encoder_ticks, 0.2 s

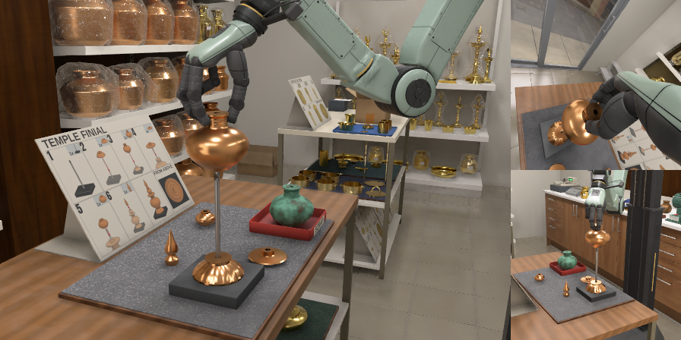R joints -36 22 111 1 -96 -2, 539 365 348, 0 -1 -100, 78 62 0, 31, tips 20 29 148, 31 80 150, 8 78 149, -14 52 67. Torso joints 824. Camera 204 1152 476, 30 -92 -26, -95 -32 1
1636,2298,3306,2061,959,2025,31,20,29,148,31,80,150,8,78,149,-14,52,67,824

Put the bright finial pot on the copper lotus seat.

1637,2297,3309,2062,958,2025,17,21,40,146,30,72,148,8,75,148,-14,52,67,824
